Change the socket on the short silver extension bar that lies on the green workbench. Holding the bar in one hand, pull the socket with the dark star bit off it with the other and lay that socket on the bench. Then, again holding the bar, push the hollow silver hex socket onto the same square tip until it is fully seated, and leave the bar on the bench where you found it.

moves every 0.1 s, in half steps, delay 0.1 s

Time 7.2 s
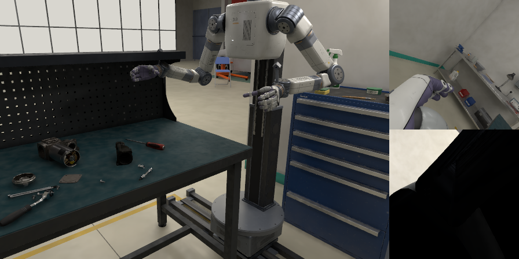C516 R440537609523509403403495477096t515488623i521606624m504606625r487607622l472604602e511553717 L557551527407516468468504595096t515512623i521394624m504394625r487393622l472396602e663540607

hold
Rm500498500
Ri498500500m500481499r500489501l500498501
Ri496500500m500456485r500458494l502476507
Ri495500500m502444462r502436467l506446496
Rm502458456r503448447l507438468
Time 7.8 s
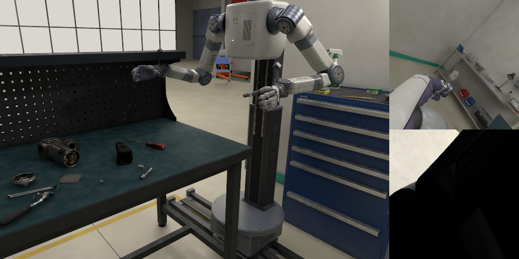C516 R440537609523509403403495477087t515488623i518605624m504573618r487578620l473590608e511553717 L557551527407516468468504595096t515512623i521394624m504394625r487393622l472396602e663540607

Ri498500500m502482468r502476456l504462454
Rm501496486l502488462
Rm500499494l500500483
Rm500500496r500501495l501500494
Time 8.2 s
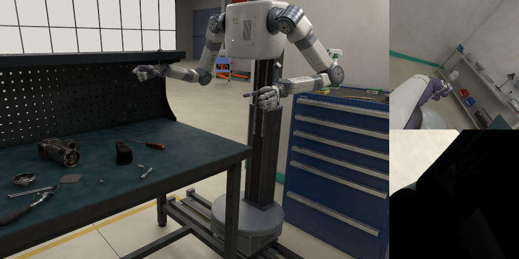C516 R440537609523509403403495477072t515488623i516605624m506544578r490540571l478539563e511553717 L557551527407516468468504595096t515512623i521394624m504394625r487393622l472396602e663540607

Rm500500497r500500498 Lm500502500
Rr500500498 Li498500500m500519499r500511501l500502501
Rr500500498 Li496500500m500544485r500542494l502524507
Rr500500498 Li495500500m502555462r502564467l506554496
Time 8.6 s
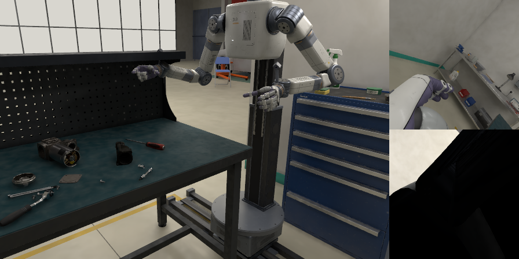C516 R440537609523509403403495477072t515488623i516605624m506544575r490540568l479539559e511553717 L557551527407516468468504595096t515512623i520394624m504405625r487400622l472397603e663540607

Lm502542456r503552448l507562468
Li498500500m502519468l504538454
Ll502512462
Lm500501494l500500484
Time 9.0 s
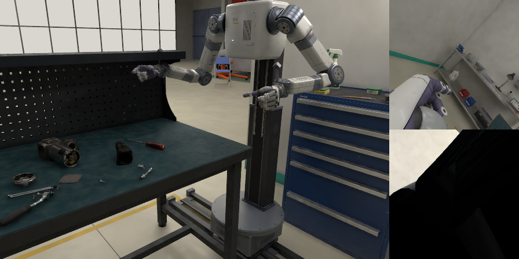C516 R440537609523509403403495477072t515488623i516605624m506544575r490540566l479539559e511553717 L557551527407516468468504595071t515512623i516396624m506456580r490461573l478462570e663540607

Lm500500495r500499495l501500494
B500503501
B500510503
B500520505
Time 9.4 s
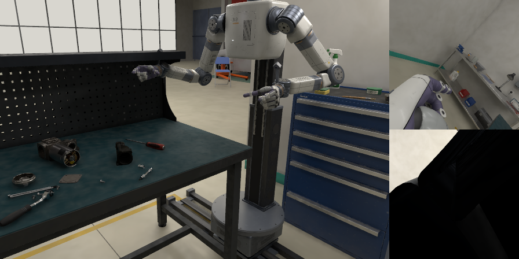C516 R440537609523509403403495476072t515488623i516605624m506544575r490540566l479539559e512553716 L557551526407516468468504595072t515512623i516395624m506457574r490460567l479461560e664540607

B500531507
B500540510
B501548512
B502554514
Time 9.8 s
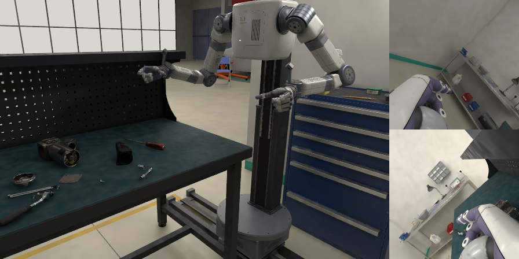C516 R451537594526509404404495474072t515488623i516605624m506544575r490540566l479539559e518553705 L570551515408516465465504594072t515512623i516395624m506457574r490460567l479461559e673540599

B502560515
B502563516
B503565517
B505567517
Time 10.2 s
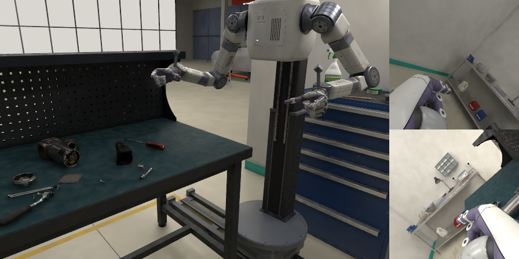C516 R471537567530509405405495469072t515488623i516605624m506544575r490540566l479539559e532553682 L594551493409516461461504592072t515512623i516395624m506457574r490460567l479461559e692540583

B506565516
B506563516
B506559515
B506554514
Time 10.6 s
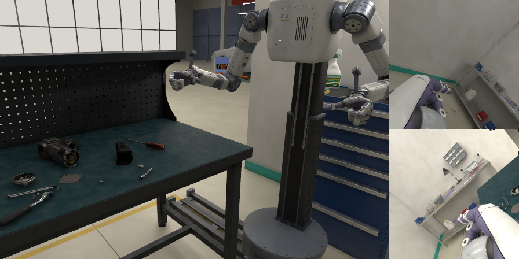C516 R493537537535509407407495465072t515488623i516605624m506544575r490540566l479539559e548553656 L619551470411516457457504590072t515512623i516395624m506457574r490460567l479461559e712540566

B506546512
B506539510
B504530508
B503520505
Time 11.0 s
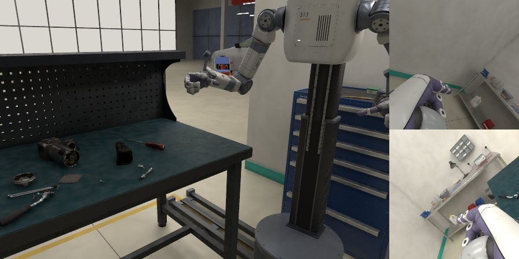C516 R509537517538509408408494462072t515488623i516605624m506544575r490540566l479539559e560553637 L637551455413516454453503588072t515512623i516395624m506457574r490460567l479461559e728540553

B502509502
hold
hold
hold
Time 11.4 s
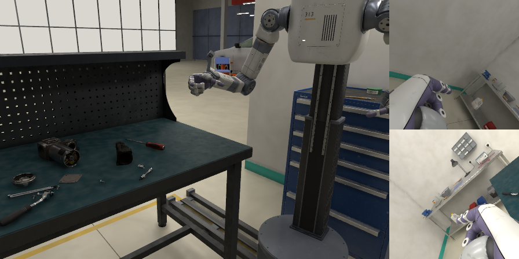C516 R511537514539509408408494461072t515488623i516605624m506544575r490540566l479539559e564553632 L640551452413516453453504588072t515512623i516395624m506457574r490460567l479461559e732540549

hold
hold
L482486495495506504500t500494502i500506502
L458468494490514507500t500488501i500511501
